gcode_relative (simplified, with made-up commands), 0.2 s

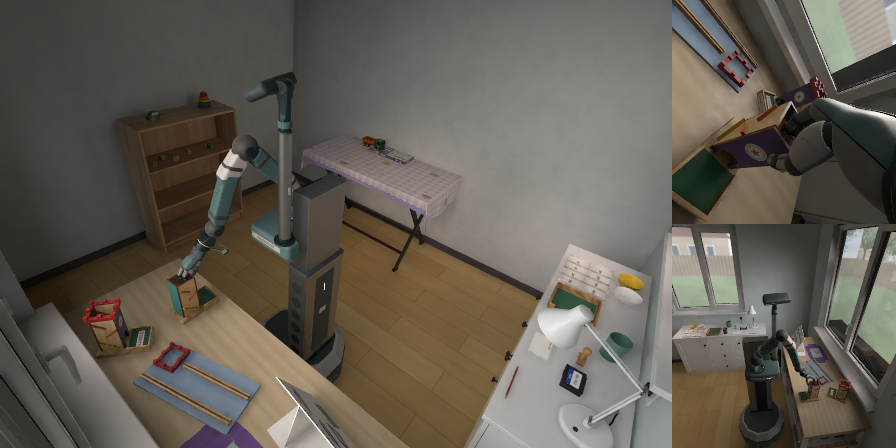R 181 487 189, 27 6 -96, -9 99 4, 24, tips 15 27 124, 21 66 125, 4 66 125. Base. Camera -951 1032 1284, 49 -66 -56, -77 -63 8

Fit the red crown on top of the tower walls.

G91 G1 X-1.3 Y1.9 Z24.9 A0.0 B0.0 C0.0 S28.1
M100 (thumb) 0.0 -2.3 -0.1
M100 (index) 0.1 2.6 -0.1
M100 (middle) 0.0 2.9 0.0
